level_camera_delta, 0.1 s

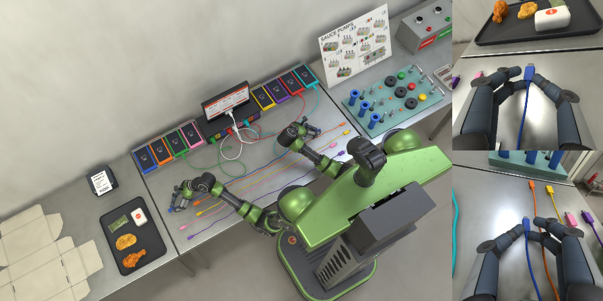R 288 1830 971, 84 51 18, 38 -32 -87, 8, tips 0 -13 146, 12 17 146, -12 7 142. L -436 1830 582, -64 52 -57, -51 27 82, 12, tips 0 16 147, 12 -18 146, -12 -9 143. Base. Camera 2608, -9 90 43, 100 10 0

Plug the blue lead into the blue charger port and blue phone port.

R499495501500500500492t500513495i500499500m500473481 L500495501500500500488t500486495i500500500m500529481
